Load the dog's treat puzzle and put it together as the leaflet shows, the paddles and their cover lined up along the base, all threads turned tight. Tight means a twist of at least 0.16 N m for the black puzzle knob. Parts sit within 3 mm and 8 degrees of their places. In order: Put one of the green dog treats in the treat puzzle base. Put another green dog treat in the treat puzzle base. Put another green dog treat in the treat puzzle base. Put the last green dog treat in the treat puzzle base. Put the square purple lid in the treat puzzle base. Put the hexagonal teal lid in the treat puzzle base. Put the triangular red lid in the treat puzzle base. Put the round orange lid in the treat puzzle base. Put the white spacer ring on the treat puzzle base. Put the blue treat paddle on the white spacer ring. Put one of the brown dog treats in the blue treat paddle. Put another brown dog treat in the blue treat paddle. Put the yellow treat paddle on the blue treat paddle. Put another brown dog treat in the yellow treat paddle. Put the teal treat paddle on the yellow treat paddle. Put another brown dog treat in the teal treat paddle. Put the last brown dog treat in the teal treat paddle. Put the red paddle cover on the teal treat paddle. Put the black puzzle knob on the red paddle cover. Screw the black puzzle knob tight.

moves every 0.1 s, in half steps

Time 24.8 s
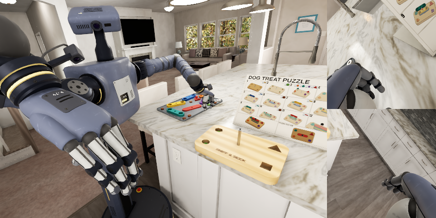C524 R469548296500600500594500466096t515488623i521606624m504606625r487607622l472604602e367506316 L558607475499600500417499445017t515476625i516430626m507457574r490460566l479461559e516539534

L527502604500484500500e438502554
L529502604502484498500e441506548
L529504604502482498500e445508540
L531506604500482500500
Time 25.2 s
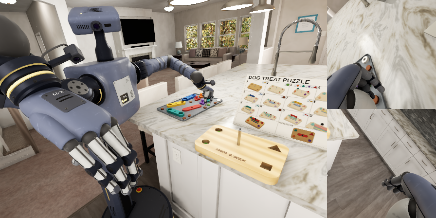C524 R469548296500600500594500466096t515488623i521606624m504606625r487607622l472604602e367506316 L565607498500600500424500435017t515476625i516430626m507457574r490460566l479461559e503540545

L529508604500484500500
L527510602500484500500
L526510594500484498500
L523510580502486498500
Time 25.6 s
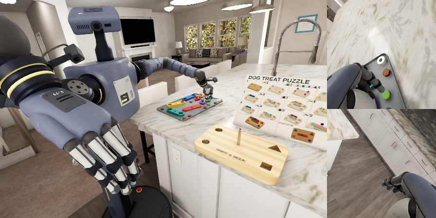C524 R469548296500600500594500466096t515488623i521606624m504606625r487607622l472604602e367506316 L571610519500600500433499426017t515476625i516430626m507457574r490460566l479461559e494541550

L516510557502490500500
L512510537500494500500
L505508518
hold
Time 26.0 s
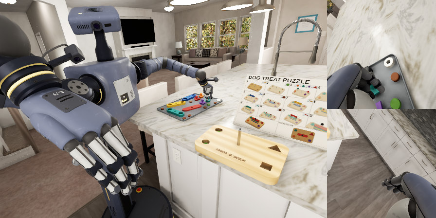C524 R469548296500600500594500466096t515488623i521606624m504606625r487607622l472604602e367506316 L573612526499600500435499424017t515476625i516430626m507457574r490460566l479461559e492542551

L500500500
hold
L500502500
L500514500
L500526500
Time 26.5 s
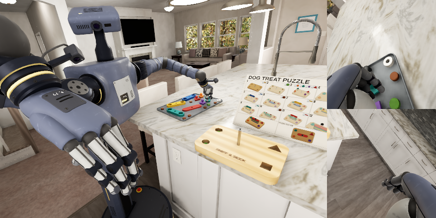C524 R469548296500600500594500466096t515488623i521606624m504606625r487607622l472604602e367506316 L573614526500600500436500424017t515476625i516430626m507457574r490460566l479461559e493542551

L500536500
L498542500
L500536500
L500524500t500495500i500506500
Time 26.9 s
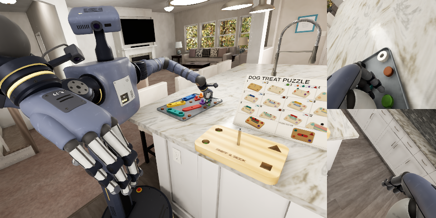C524 R469548296500600500594500466096t515488623i521606624m504606625r487607622l472604602e367506316 L573621526500600500436500424017t515476625i516430626m507457574r490460566l479461559e495543550

L500512500t500494500i500507500
L498506500i500507500
Lt500495500i500506500
Lt500497499i500506498
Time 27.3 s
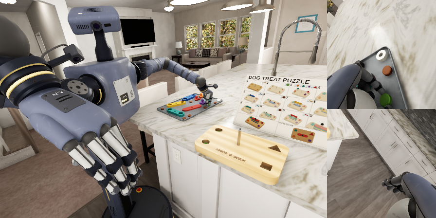C524 R468548296500600500594500466096t515488623i521606624m504606625r487607622l472604602e367506316 L573622526500600500435500424010t515471625i515435627m507457574r490460566l479461559e495543550

Lt500497499m500500498r500500498l500500498
Li501506498m500500497r500500497
L500500500i501504499l500500497
L500490498m500500497r500500498
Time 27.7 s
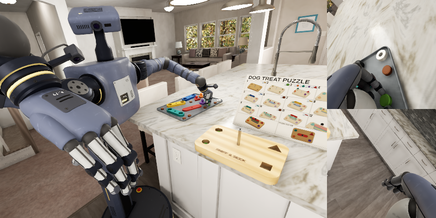C524 R469548296500600500594500466096t515488623i521606624m504606625r487607622l472604602e367506316 L573622526500600500436500424010t515472625i515437626m507457571r490460563l478461557e495543550

L500476494
L497462480500504500500
L497454462500510500500
L496452438500514500500
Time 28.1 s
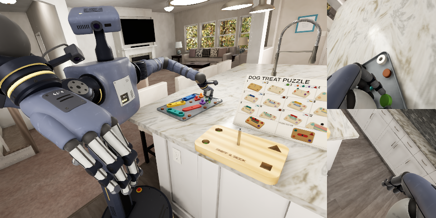C524 R469548296500600500594500466096t515488623i521606624m504606625r487607622l472604602e367506316 L572614520500600500432500427010t515472625i516437626m507457570r491460562l478461556e494542550

L496452416500518500500
Re502500500 L497458402500522500500e533486480
L499464396500524500500e544482473
L501468394500524500500
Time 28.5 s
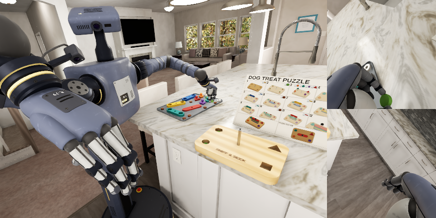C524 R469548296500600500594500466096t515488623i521606624m504606625r487607622l472604602e367506316 L572605498500600500421500439010t515472625i516437626m507457570r491460562l478461556e501540546

L501474394500526502500
L505476394500526502500
L509478392500526500500
L511480393500526500500e558478442
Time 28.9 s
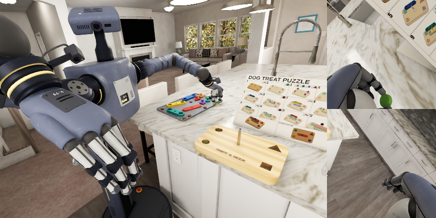C524 R469548296500600500594500466096t515488623i521606624m504606625r487607622l472604602e367506316 L573600475500600501410500456010t515472625i516437626m507457570r491460562l478461556e513537537

L513482393498526500500
L517484393498524500500
L519488393500526500500
L523490393500526500500
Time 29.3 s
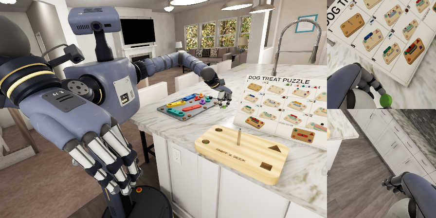C524 R469548296500600500594500466096t515488623i521606624m504606625r487607622l472604602e367506316 L577597451500600501403500474010t515472625i516437626m507457570r491460562l478461556e525534522

L525490393498526500500e541488427
L529492394498526500500e537488422
L531494396500526500500e533492420
L533498396500526500500
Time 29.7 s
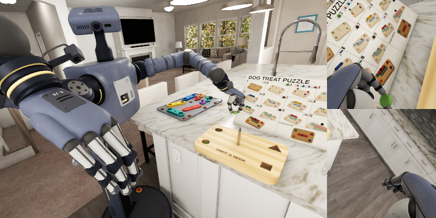C524 R469548296500600500594500466096t515488623i521606624m504606625r487607622l472604602e367506316 L583595428499600501400499493010t515472625i516437626m507457570r491460562l478461556e533531505

L537500396498526498500
L541504399498526498500
L543506401498526498500
L545512403498524500500e512516409
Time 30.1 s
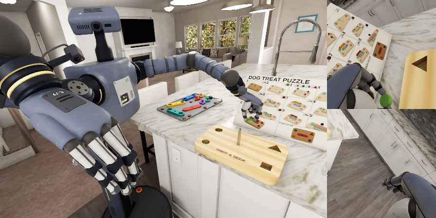C524 R469548296500600500594500466096t515488623i521606624m504606625r487607622l472604602e367506316 L591596406499600500401499513010t515472625i516437626m507457570r491460562l478461556e538534486

L546518405500524500500e506520404
L548526407500524498500e498530406
L548534413498522498500e492536403
L541544431498518498500
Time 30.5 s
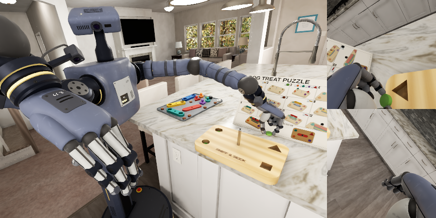C524 R469548295500600500594500466096t515488623i521606624m504606625r487607622l472604602e367506316 L601603386499600501404499529010t515472625i516437626m507457570r491460562l478461556e538540464

L531548452498514498500
L520544475498508498500
L511534491
L504518500
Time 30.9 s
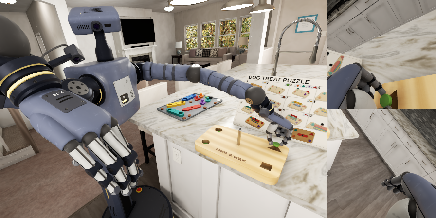C524 R469548296500600500594500466096t515488623i521606624m504606625r487607622l472604602e367506316 L604611380499600500406499534010t515472625i516437626m507457570r491460562l478461556e535548453

Lt501496499r499499499l501499499
L502500502
hold
hold
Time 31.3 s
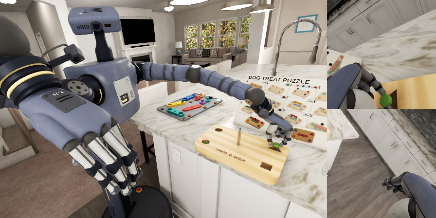C524 R469548296500600500594500466096t515488623i521606624m504606625r487607622l472604602e367506316 L605611380500600500406500534010t515472624i516437626m507457570r490459561l479460555e535548453

L500510500
L498518500t500497499i500503499
L498516500t500499500i500501500
Lt500501500i500499500
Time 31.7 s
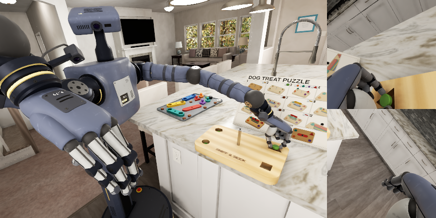C524 R469548296500600500594500466096t515488623i521606624m504606625r487607622l472604602e367506316 L605614380500600500406500534011t515473624i515436626m507457570r490459561l479460555e534550453

Lt500502500i500498500
Lt500503500i500496500
Lt500504500i500495500
L500500500t500503500i500495500m500500502r500500502l500500502
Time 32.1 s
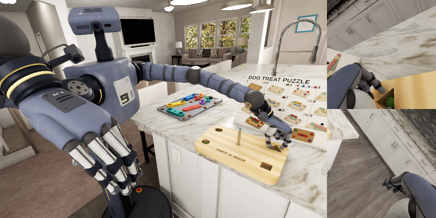C524 R469548296500600500594500466096t515488623i521606624m504606625r487607622l472604602e367506316 L605614380500600500406500534016t515476624i516432626m507457570r490459561l479460555e534550453

Lt500501500r500501503
L498498502
L493488508m499500502r500500502l500500502
L489478517500496498500t500499500i500501500m499500503r500500502
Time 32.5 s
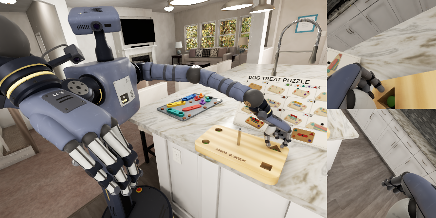C524 R469548295500600500594500466096t515488623i521606624m504606625r487607622l472604602e367506316 L604613381500600500406500534018t515476624i516430626m506457572r490459564l478460558e535549454

L476478536500488498500
L458480557498482498500l500501501e517460581
L447484577498478496500
L442486588500476496500
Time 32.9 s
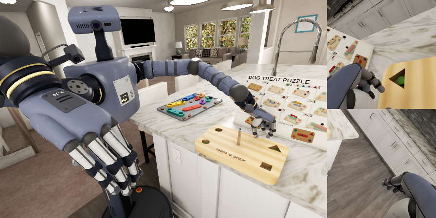C524 R469548296500600500594500466096t515488623i521606624m504606625r487607622l472604602e367506316 L595609394504600499402504520017t515476624i516430626m506457574r490460566l478461559e538542470

L440490592500474496500
L442490594500472496500l501500500
L446492595500472496500e491484578
L447494597500472498500e487484573
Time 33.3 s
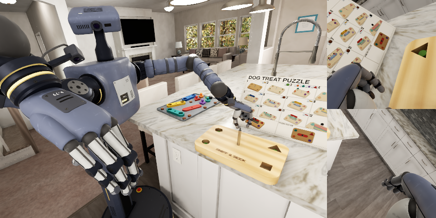C524 R469548296500600500594500466096t515488623i521606624m504606625r487607622l472604602e367506316 L583607415508600499400508500017t515476624i516430626m506457574r490460566l479461559e538538489

L451494599502470498500e483488573
L455494601502470496500e481494567
Re500500498 L457498603502470496500e477498569
L461498604502470496500e473500570
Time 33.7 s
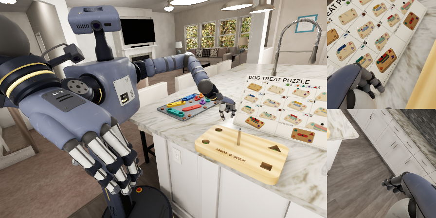C524 R469548296500600500594500466096t515488623i521606624m504606625r487607622l472604602e367506316 L573605437511599502403511478017t515476624i516430626m506457574r490460566l479461559e533536505

L465500604504470496500e472504564
L469498604504470496500e468502564
L471500606504470496500e464502564
L475498607504470496500e460504563
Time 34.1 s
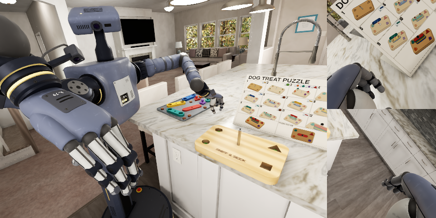C524 R469548296500600500594500466096t515488623i521606624m504606625r487607622l472604602e367506316 L567605460514599506411515457017t515476624i516430626m506457574r490460566l479461559e526537520

L479498607504470496500e453508567
L483502609504470496500e450508563
L489500609504468496500e448508559
L493498608504470496500e446504555
